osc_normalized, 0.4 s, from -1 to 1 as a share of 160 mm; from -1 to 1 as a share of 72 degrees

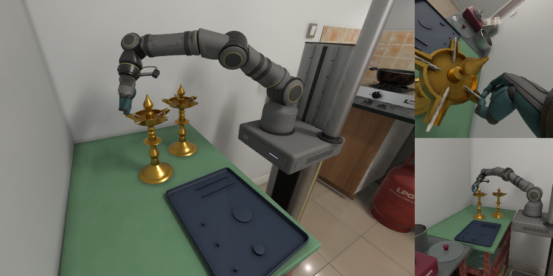R 614 -123 241, 19 -7 -98, 39 92 1, 0, tips 15 32 90, 16 45 91, 5 37 55. Base. Camera 664 483 467, -44 -76 -48, -88 48 4

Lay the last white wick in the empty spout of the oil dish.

[-0.006, 0.002, -0.002, 0.000, 0.000, 0.000, 1.00, 0.000, 0.000, 0.000, 0.000, 0.000, 0.000, 0.000, 0.000, 0.000, 0.000, 0.000, 0.000]
